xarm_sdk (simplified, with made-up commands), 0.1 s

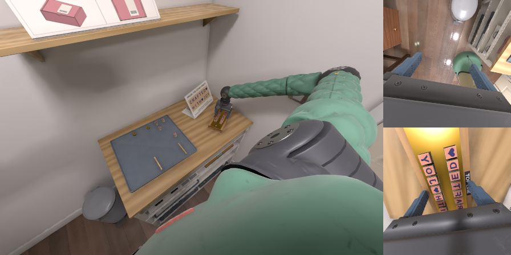R 561 -707 48, 0 0 -100, 92 39 0, 92. L 522 505 284, 0 0 -100, 0 -100 0, 110. Base. Head -38 49. Camera 119 -50 783, 51 -40 -76, -62 -78 0
right.set_servo_cartesian([560.7, -707.4, 48.1, -180.0, 0.2, 113.1])
right.set_gripper_position(707)
left.set_servo_cartesian([522.0, 504.6, 284.5, -179.9, 0.1, 0.1])
left.set_gripper_position(850)
base.move(0.0, 0.0, 0.0)
head.move(-38.5, 49.4)

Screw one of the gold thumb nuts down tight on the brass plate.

right.set_servo_cartesian([563.6, -702.7, 67.1, -179.9, 0.1, 113.4])
right.set_gripper_position(398)
left.set_servo_cartesian([522.1, 504.8, 284.4, -180.0, 0.1, 0.1])
head.move(-38.4, 49.4)
